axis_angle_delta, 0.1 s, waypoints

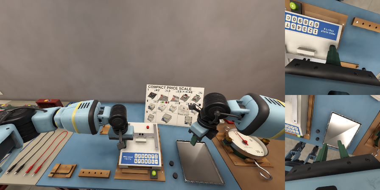R 377 -237 185, 1 0 -100, 51 -86 0, 33. L 391 109 112, 0 0 -100, 0 100 0, 0. Base. Camera 113 3 603, 84 3 -55, 3 -100 0

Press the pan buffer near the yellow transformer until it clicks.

right position: 0.2 0.0 0.0; rotation: -0.61 0.79 0.00 0.3; gripper: 3.3
left position: 0.0 0.0 -1.7; rotation: 0.26 0.37 0.89 0.6; gripper: 0.0
base: 0.0 0.0 0.0
